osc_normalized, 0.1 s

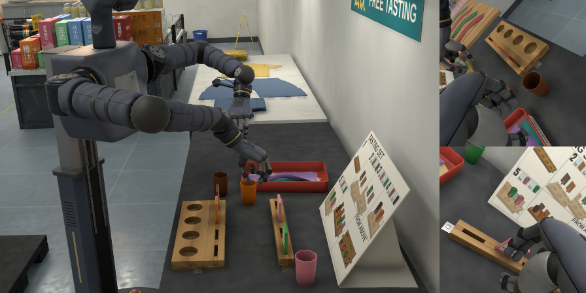R 524 21 142, 1 -1 -100, 95 31 0, 23, tips 15 28 124, 23 66 125, 6 65 125, -10 40 66, -22 39 60. L 362 274 179, 0 0 -100, -14 99 0, 34, tips 15 -22 124, 21 -71 125, 4 -71 125, -12 -72 122, -28 -73 109. Base. Camera 1020 -1343 785, -38 86 -35, 92 39 -4

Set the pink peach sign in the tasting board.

[0.054, -0.004, -0.002, 0.000, 0.000, 0.000, 0.52, 0.000, 0.000, 0.000, 0.000, 0.000, 0.000, 0.000, 0.000, 0.000, 0.000, 0.000, 0.000, 0.000, 0.000, 0.000, 0.000, 0.000, 0.000, 0.000, 0.000, 0.000, 0.30, 0.000, 0.000, 0.000, 0.000, 0.000, 0.000, 0.000, 0.000, 0.000, 0.000, 0.000, 0.000, 0.000, 0.000, 0.000, 0.000, 0.000, 0.000]
